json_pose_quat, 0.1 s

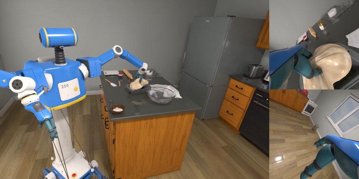R 462 -328 299, 0 0 -100, 100 0 0, 96, tips 15 -12 123, 21 106 124, 4 106 125. L 187 809 128, 1 0 -100, 89 -46 1, 21, tips 19 -25 125, 21 -59 126, 3 -63 126. Base. Camera 1081 -566 780, -52 75 -42, 81 59 6
{"right": {"position": [0.462, -0.328, 0.299], "rotation": [0.000, -0.707, -0.707, 0.001], "gripper": 0.096, "thumb": [0.015, -0.012, 0.123], "index": [0.021, 0.106, 0.124], "middle": [0.004, 0.106, 0.125]}, "left": {"position": [0.187, 0.809, 0.128], "rotation": [0.002, 0.854, 0.520, 0.002], "gripper": 0.021, "thumb": [0.019, -0.025, 0.125], "index": [0.021, -0.059, 0.126], "middle": [0.003, -0.063, 0.126]}, "base": [0.000, 0.000, 0.000]}

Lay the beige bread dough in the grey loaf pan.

{"right": {"position": [0.462, -0.330, 0.299], "rotation": [0.001, -0.707, -0.707, 0.001]}, "left": {"position": [0.186, 0.807, 0.109], "rotation": [0.002, 0.854, 0.520, 0.003], "gripper": 0.005, "thumb": [0.019, -0.066, 0.108], "index": [0.019, -0.032, 0.113], "middle": [0.004, -0.048, 0.119]}}
